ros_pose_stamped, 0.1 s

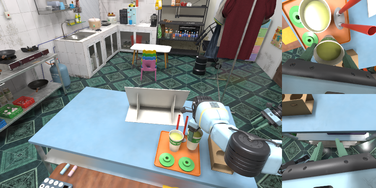R 413 -37 916, 31 59 -75, 89 -46 0, 40. L 488 415 981, 1 0 -100, 33 -94 1, 77. Base. Camera 76 941 1627, 75 -37 -54, -44 -90 0
right_pose: {position: {x: 0.4126, y: -0.0369, z: 0.9159}, orientation: {x: -0.798, y: -0.487, z: -0.304, w: 0.183}}
right_gripper: {position: 0.0400}
left_pose: {position: {x: 0.4876, y: 0.4149, z: 0.9807}, orientation: {x: 0.986, y: 0.168, z: 0.003, w: 0.003}}
left_gripper: {position: 0.0770}
base: {forward: 0.0000, left: 0.0000, turn_left: 0.000}

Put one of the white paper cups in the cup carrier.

right_pose: {position: {x: 0.4123, y: -0.0373, z: 0.9157}, orientation: {x: -0.798, y: -0.487, z: -0.304, w: 0.183}}
left_pose: {position: {x: 0.4782, y: 0.3880, z: 1.0191}, orientation: {x: 0.986, y: 0.168, z: 0.003, w: 0.003}}
left_gripper: {position: 0.0733}
base: {forward: 0.0001, left: -0.0002, turn_left: 0.000}
